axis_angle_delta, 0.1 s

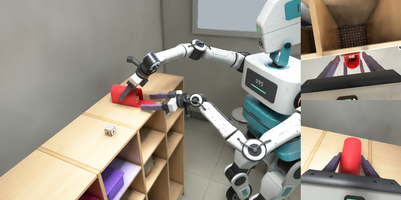R 734 -264 43, 48 -42 -77, -66 -75 0, 74. L 638 -180 21, 73 -65 -22, 67 75 0, 92. Camera 869 799 639, -21 -83 -52, -96 29 -8

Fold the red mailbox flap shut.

right position: 0.0 0.0 0.0; rotation: -0.55 -0.83 -0.03 0.1; gripper: 6.4
left position: 0.0 0.0 -0.6
